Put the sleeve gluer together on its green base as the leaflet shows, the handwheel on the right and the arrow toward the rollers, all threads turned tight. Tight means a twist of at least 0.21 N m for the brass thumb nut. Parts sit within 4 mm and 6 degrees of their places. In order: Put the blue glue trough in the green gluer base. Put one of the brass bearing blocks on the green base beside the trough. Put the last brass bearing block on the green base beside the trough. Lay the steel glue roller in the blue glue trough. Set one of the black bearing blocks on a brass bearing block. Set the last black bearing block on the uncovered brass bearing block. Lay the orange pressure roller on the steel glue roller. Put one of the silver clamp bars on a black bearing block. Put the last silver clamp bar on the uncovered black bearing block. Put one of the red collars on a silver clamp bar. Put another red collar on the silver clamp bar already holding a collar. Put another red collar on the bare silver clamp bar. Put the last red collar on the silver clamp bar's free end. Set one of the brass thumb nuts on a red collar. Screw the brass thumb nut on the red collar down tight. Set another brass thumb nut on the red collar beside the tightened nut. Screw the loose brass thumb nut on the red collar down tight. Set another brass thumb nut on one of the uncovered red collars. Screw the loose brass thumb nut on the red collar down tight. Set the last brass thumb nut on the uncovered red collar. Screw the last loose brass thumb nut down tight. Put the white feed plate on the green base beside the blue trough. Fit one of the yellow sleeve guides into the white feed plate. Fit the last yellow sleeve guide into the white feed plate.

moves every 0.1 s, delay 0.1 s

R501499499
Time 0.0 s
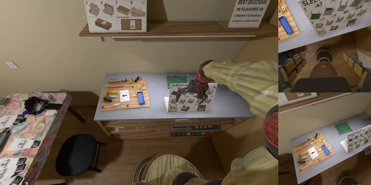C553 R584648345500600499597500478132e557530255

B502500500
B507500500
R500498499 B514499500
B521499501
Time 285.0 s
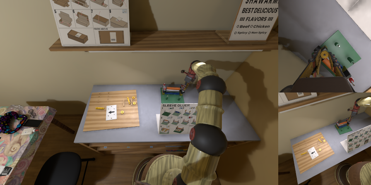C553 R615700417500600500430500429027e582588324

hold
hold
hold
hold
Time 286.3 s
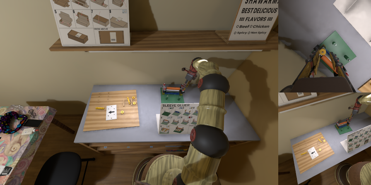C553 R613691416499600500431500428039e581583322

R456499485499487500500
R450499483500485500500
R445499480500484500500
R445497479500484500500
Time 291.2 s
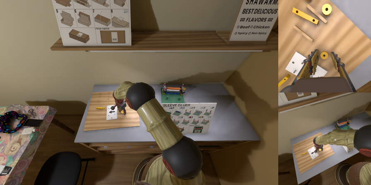C553 R464725366500600500573500432047e504578305

R500498499500500500460
hold
R501498498
R501498498500500500460
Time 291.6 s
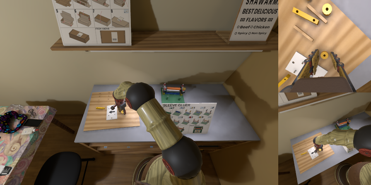C553 R464725366500600500573500432041e504578305

R501498499500500500463
hold
R501498499
hold
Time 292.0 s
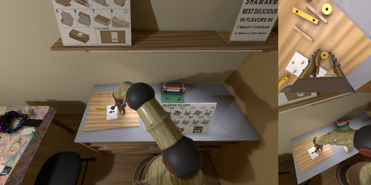C553 R464725366500600500573500432028e504578305

hold
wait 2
R501486499
R501474499
R501462499
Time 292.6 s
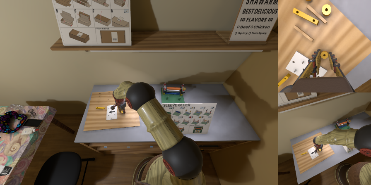C553 R464722366500600500573500432027e505577304

R504460498500499500500
R509463502500495500500
R518471506500490500500
R528480511499483499500
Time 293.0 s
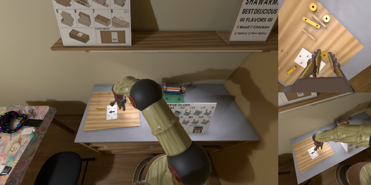C553 R466708367500600500576500435027e509568300

R536484515500478499500
R544486518500473499500
R550486520501470500500
R553485520500468500500
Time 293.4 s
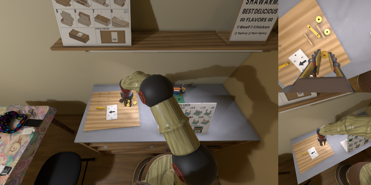C553 R481702373500600500593500463027e517564300

R553485521500467499500
R552485521501467499500
R552486521501468499500
R552485521501468499500
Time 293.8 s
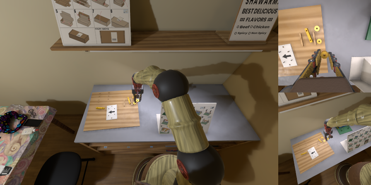C553 R502697382499600500600501508027e527561302

R552485521501467498500
R553487521500467499500
R553489521500467499500
R553490521500468499500
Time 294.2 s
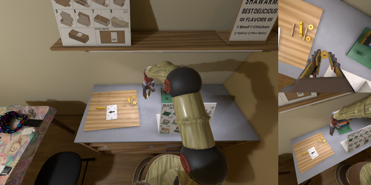C553 R523692391499600499586501552027e537561305

R553491521501468499500
R553492521501467499500
R553494521501467499500
R553496521501467499500
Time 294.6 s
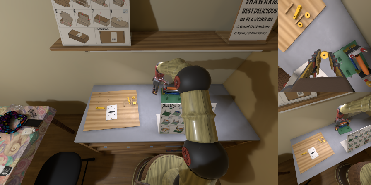C553 R544689400499600499554501584027e547563309

R553497521501468499500
R554498521501468499500
R554498521501468499500
R553498521501467499500
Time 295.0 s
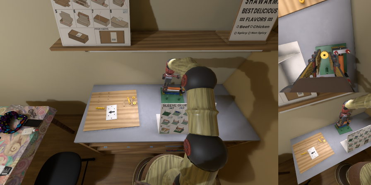C553 R566689409499600499511501599027e557568315

R553497522501467499500
R553498521501468499500
R553498521500468500500
R551498520501469500500
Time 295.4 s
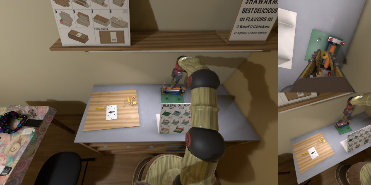C553 R587689418499600499466500594027e567576321

R548498519501471499500
R542498516501474499500
R536498513501478499500
R529498511501482500500
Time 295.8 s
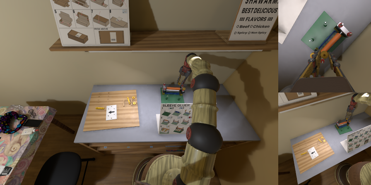C553 R605689426499600499432500574027e576588327

R524498508501485500500
R517498506500489499500
R511498503500493499500
R505498501
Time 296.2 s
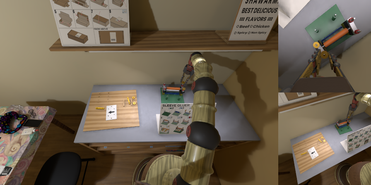C553 R614689429499600499419500559027e582597330

R502498499501499500500
hold
R499498497
hold
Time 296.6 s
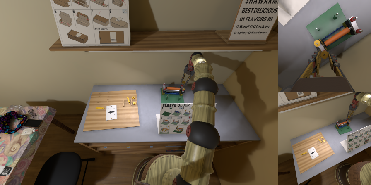C553 R615689430499600500418500558027e583598331

hold
hold
hold
R500498498
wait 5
R503504503
R507510507
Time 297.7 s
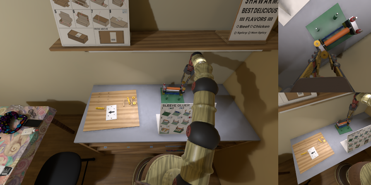C553 R615689430499600500418500558027e582598330

R506513506
R503510502
R499505498
R499504496
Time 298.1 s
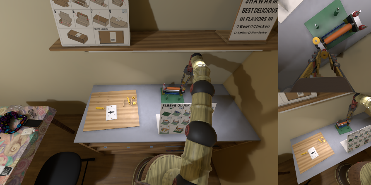C553 R617694432499600500418500558027e584605333

R499504497
R500506498
R499504499
hold
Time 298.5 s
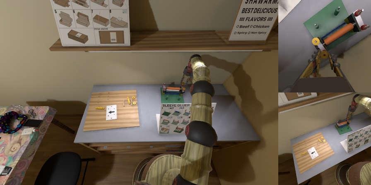C553 R617697432499600500418500558027e584606333

hold
R500499498
R500501498
R500504498
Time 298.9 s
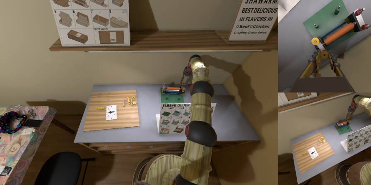C553 R617697432500600500418500558027e584607333

R499504498
R499502498
hold
hold
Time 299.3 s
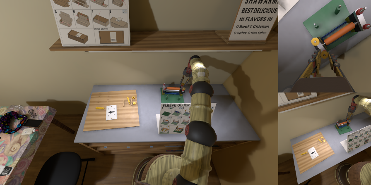C553 R617699433500600500418500558027e584608334

R499501498500523500500
R499501498500546500500
R499501498501558500500
R499501498501559501500
